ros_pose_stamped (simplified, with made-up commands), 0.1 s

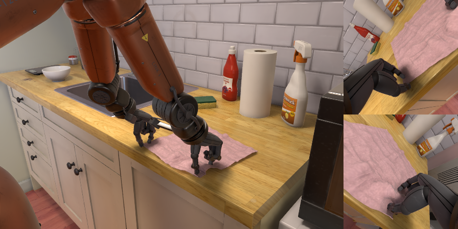R 572 20 13, 1 1 -100, 99 11 1, 24, tips 12 12 105, 13 61 105, 6 37 59, -8 34 52. L 515 216 15, 0 0 -100, -98 -18 0, 7, tips 13 -26 104, 13 -54 105, 6 -37 59, -9 -34 54. Camera 179 -418 385, 52 77 -37, 82 -57 -2
right_pose: {position: {x: 0.5724, y: 0.0199, z: 0.0128}, orientation: {x: 0.668, y: 0.744, z: 0.004, w: 0.000}}
right_gripper: {position: 0.0241}
right_thumb: {thumb_x: 0.0123, thumb_y: 0.0122, thumb_z: 0.1046}
right_index: {index_x: 0.0127, index_y: 0.0611, index_z: 0.1053}
right_middle: {middle_x: 0.0056, middle_y: 0.0365, middle_z: 0.0590}
right_ring: {ring_x: -0.0084, ring_y: 0.0340, ring_z: 0.0524}
left_pose: {position: {x: 0.5148, y: 0.2161, z: 0.0155}, orientation: {x: -0.768, y: 0.641, z: 0.001, w: 0.000}}
left_gripper: {position: 0.0068}
left_thumb: {thumb_x: 0.0125, thumb_y: -0.0259, thumb_z: 0.1043}
left_index: {index_x: 0.0130, index_y: -0.0537, index_z: 0.1050}
left_middle: {middle_x: 0.0057, middle_y: -0.0368, middle_z: 0.0591}
left_ring: {ring_x: -0.0087, ring_y: -0.0335, ring_z: 0.0538}

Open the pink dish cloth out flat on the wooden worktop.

right_pose: {position: {x: 0.5707, y: 0.0196, z: 0.0114}, orientation: {x: 0.670, y: 0.743, z: 0.004, w: 0.001}}
right_gripper: {position: 0.0198}
right_thumb: {thumb_x: 0.0123, thumb_y: 0.0155, thumb_z: 0.1045}
right_index: {index_x: 0.0127, index_y: 0.0592, index_z: 0.1053}
right_middle: {middle_x: 0.0056, middle_y: 0.0365, middle_z: 0.0566}
right_ring: {ring_x: -0.0084, ring_y: 0.0340, ring_z: 0.0509}
left_pose: {position: {x: 0.5136, y: 0.2161, z: 0.0160}, orientation: {x: -0.768, y: 0.641, z: 0.000, w: 0.000}}
left_gripper: {position: 0.0103}
left_thumb: {thumb_x: 0.0131, thumb_y: -0.0228, thumb_z: 0.1042}
left_index: {index_x: 0.0128, index_y: -0.0555, index_z: 0.1054}
left_middle: {middle_x: 0.0047, middle_y: -0.0368, middle_z: 0.0611}
left_ring: {ring_x: -0.0087, ring_y: -0.0332, ring_z: 0.0555}
